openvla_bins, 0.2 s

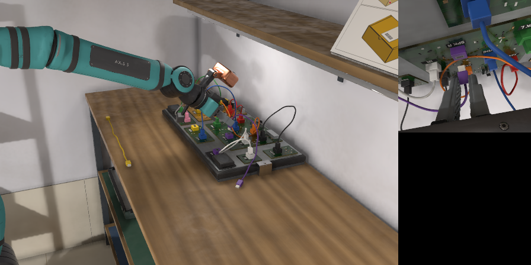R 92 -37 1346, 71 49 51, -35 -39 85, 13. Base. Camera 616, -1 -91 -41

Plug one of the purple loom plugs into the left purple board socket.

128 128 128 128 128 128 0 128 128 128
